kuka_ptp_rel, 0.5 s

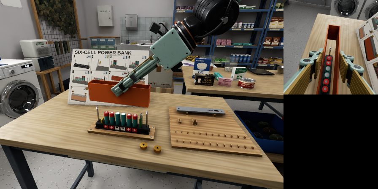R joints 54 47 112 106 40 -153, 710 -577 186, 77 1 -64, 2 -100 1, 38. Torso joints 223. Base. Camera 552 -119 363, 17 -90 -40, -98 -19 1

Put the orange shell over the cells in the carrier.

PTP_REL {A1 -0.21, A2 0.59, A3 0.59, A4 1.69, A5 -0.91, A6 -1.17}
GRIP(35.1)
